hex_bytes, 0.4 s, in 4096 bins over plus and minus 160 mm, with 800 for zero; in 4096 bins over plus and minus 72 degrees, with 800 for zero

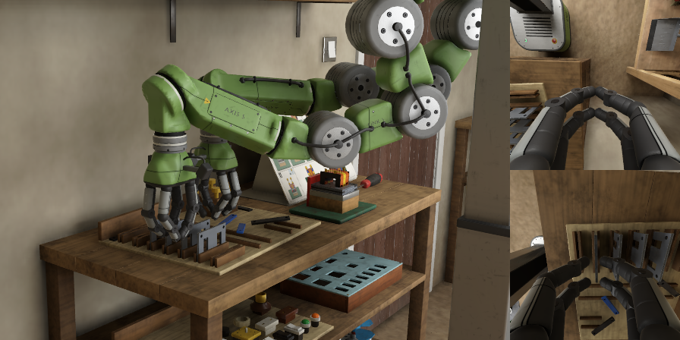R -78 425 1466, 1 100 0, -84 1 54, 13, tips 18 -15 147, 18 15 146, -18 15 147, -18 -15 147. L -143 400 1237, 1 100 0, -60 0 -80, 0, tips 18 7 146, 18 -6 146, -18 -6 146, -18 7 145. Base. Camera 536, 0 22 97, 100 -2 0

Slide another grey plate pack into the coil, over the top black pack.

8048088287F4800800E51800800800800800800800800800800800800800800800800800800FFF800800800800800800800800800800800800800800800
